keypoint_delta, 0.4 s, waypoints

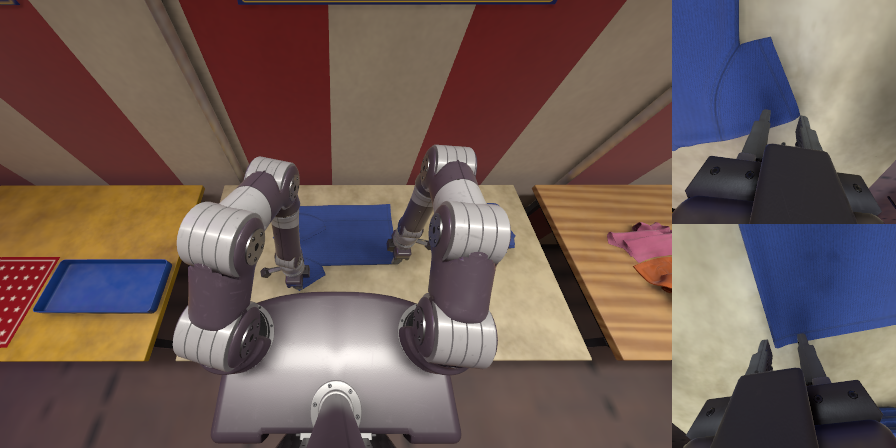R 222 869 360, 0 100 0, 1 0 100, 37. L -133 870 266, 0 100 -1, 1 -1 -100, 37. Base. Head 0 60. Camera 914, 0 87 50, 100 0 0

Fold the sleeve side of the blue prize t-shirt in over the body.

R500528506501500500501500500 L500525503 B500500500
